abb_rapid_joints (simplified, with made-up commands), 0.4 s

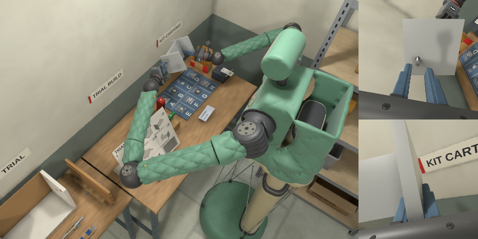R joints 13 75 -40 130 139 40 115, 693 -374 1217, 98 18 -1, 17 -97 -16, 16. L joints 64 39 -76 115 -83 17 -100, 702 -119 1294, 17 -97 -16, -33 10 -94, 24. Torso joints 934. Base. Camera 39 1030 2596, 25 -53 -81, -88 -47 4
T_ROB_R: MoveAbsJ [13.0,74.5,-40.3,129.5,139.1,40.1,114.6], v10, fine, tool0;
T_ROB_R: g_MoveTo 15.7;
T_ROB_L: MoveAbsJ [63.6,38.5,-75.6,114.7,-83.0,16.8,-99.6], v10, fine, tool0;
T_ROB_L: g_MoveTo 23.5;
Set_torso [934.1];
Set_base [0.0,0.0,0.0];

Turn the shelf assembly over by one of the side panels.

T_ROB_R: MoveAbsJ [12.7,74.4,-40.0,129.4,138.3,40.0,115.9], v10, fine, tool0;
T_ROB_R: g_MoveTo 0.0;
T_ROB_L: MoveAbsJ [69.9,43.1,-78.3,117.4,-87.2,25.4,-95.1], v150, fine, tool0;
T_ROB_L: g_MoveTo 29.5;
Set_base [-0.1,0.0,0.0];
